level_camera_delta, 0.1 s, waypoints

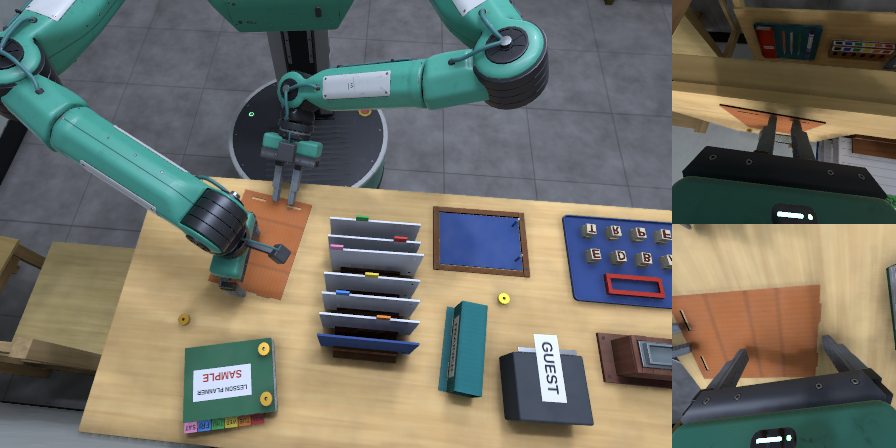R -184 743 260, 0 100 5, -16 5 -99, 110. L -121 749 403, -21 64 -74, 96 1 -26, 22. Base. Camera 768, -2 91 41, 100 2 0

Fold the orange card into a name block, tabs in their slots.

R500506501 L501508501501500500500 B500501499
